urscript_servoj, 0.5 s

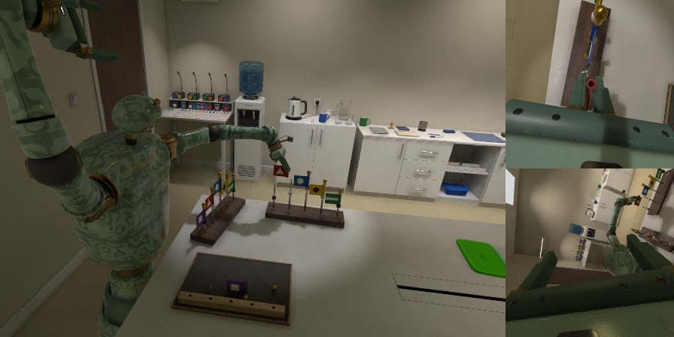R joints 153 42 -35 62 -94 126 -154, 207 -245 894, 25 95 -21, 46 -31 -84, 110. L joints 90 72 -77 78 104 -74 -154, 592 534 274, 53 0 -85, 0 -100 0, 12. Torso joints 310. Base. Camera 685 -914 901, -17 90 -40, 98 20 3
servoj([2.6672, 0.7329, -0.6128, 1.0823, -1.6440, 2.2044, -2.6910]) # right
rq_move(0) # right
servoj([1.5744, 1.2637, -1.3441, 1.3592, 1.8179, -1.2908, -2.6829]) # left
rq_move(226) # left
set_torso([0.310])
set_base([0.000, 0.000, 0.0000])

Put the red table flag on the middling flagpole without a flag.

servoj([2.6662, 0.7328, -0.6130, 1.0820, -1.6440, 2.2042, -2.6919]) # right
servoj([1.5659, 1.2444, -1.3385, 1.3147, 1.8181, -1.2823, -2.7141]) # left
rq_move(255) # left
set_base([0.000, 0.000, 0.0004])
